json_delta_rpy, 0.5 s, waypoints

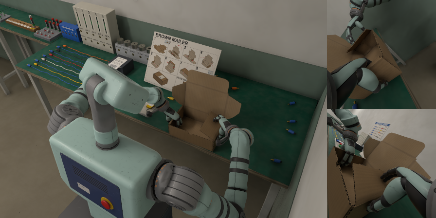R 531 -152 87, 20 43 -88, 73 54 43, 71, tips 11 -2 105, 18 81 105, 3 81 105. L 499 62 17, 1 0 -100, -23 97 0, 4, tips 12 -32 102, 19 -47 103, 4 -50 103. Base. Camera -280 -434 1037, 59 42 -70, 54 -84 -5

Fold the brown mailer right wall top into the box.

{"right": {"position": {"x": 5.2, "y": 2.8, "z": -17.4}, "rotation": {"roll": -15.5, "pitch": 11.3, "yaw": -2.4}, "grip": 0.73, "thumb": {"thumb_x": 1.2, "thumb_y": 8.2, "thumb_z": 1.0}, "index": {"index_x": 0.0, "index_y": -6.6, "index_z": 1.0}, "middle": {"middle_x": 0.6, "middle_y": -4.9, "middle_z": -0.2}}, "left": {"position": {"x": -1.2, "y": -0.5, "z": -10.0}, "rotation": {"roll": 0.2, "pitch": 0.4, "yaw": -0.2}, "grip": 0.00, "thumb": {"thumb_x": 7.0, "thumb_y": -30.4, "thumb_z": -17.8}, "index": {"index_x": -2.6, "index_y": 16.9, "index_z": -8.7}, "middle": {"middle_x": 0.0, "middle_y": 5.6, "middle_z": -2.2}}, "base": {"forward": -0.1, "left": 0.1, "turn_left": 0.0}}
